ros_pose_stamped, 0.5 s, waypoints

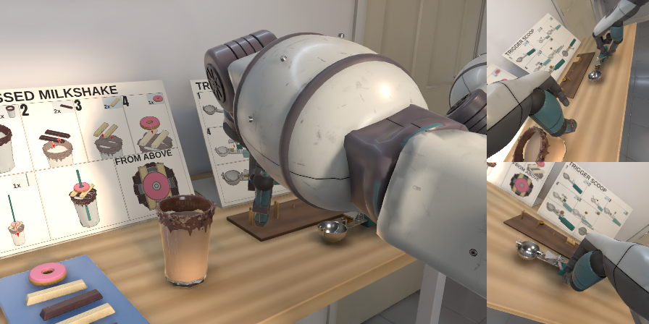R 649 181 45, 14 0 -99, 98 -17 13, 0, tips 21 48 152, 25 65 155, 9 56 79. L 695 479 117, 0 0 -100, -66 75 0, 22, tips 22 -29 153, 23 -87 155, 8 -54 93. Camera 223 967 396, 70 -66 -29, -68 -73 2
right_pose: {position: {x: 0.6493, y: 0.1805, z: 0.0450}, orientation: {x: 0.764, y: 0.641, z: 0.050, w: 0.045}}
right_gripper: {position: 0.0000}
right_thumb: {thumb_x: 0.0213, thumb_y: 0.0483, thumb_z: 0.1521}
right_index: {index_x: 0.0251, index_y: 0.0653, index_z: 0.1546}
right_middle: {middle_x: 0.0089, middle_y: 0.0560, middle_z: 0.0789}
left_pose: {position: {x: 0.6952, y: 0.4785, z: 0.1173}, orientation: {x: -0.354, y: 0.935, z: 0.001, w: 0.002}}
left_gripper: {position: 0.0216}
left_thumb: {thumb_x: 0.0215, thumb_y: -0.0287, thumb_z: 0.1532}
left_index: {index_x: 0.0226, index_y: -0.0870, index_z: 0.1549}
left_middle: {middle_x: 0.0082, middle_y: -0.0543, middle_z: 0.0930}

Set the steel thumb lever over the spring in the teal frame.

right_pose: {position: {x: 0.6521, y: 0.1775, z: 0.0436}, orientation: {x: 0.736, y: 0.674, z: 0.053, w: 0.042}}
right_thumb: {thumb_x: 0.0270, thumb_y: 0.0780, thumb_z: 0.1385}
right_index: {index_x: 0.0308, index_y: 0.0355, index_z: 0.1397}
right_middle: {middle_x: 0.0089, middle_y: 0.0562, middle_z: 0.0789}
left_pose: {position: {x: 0.6953, y: 0.4784, z: 0.1173}, orientation: {x: -0.354, y: 0.935, z: 0.001, w: 0.002}}
left_thumb: {thumb_x: 0.0214, thumb_y: -0.0288, thumb_z: 0.1532}
left_index: {index_x: 0.0224, index_y: -0.0872, index_z: 0.1549}
left_middle: {middle_x: 0.0082, middle_y: -0.0544, middle_z: 0.0932}
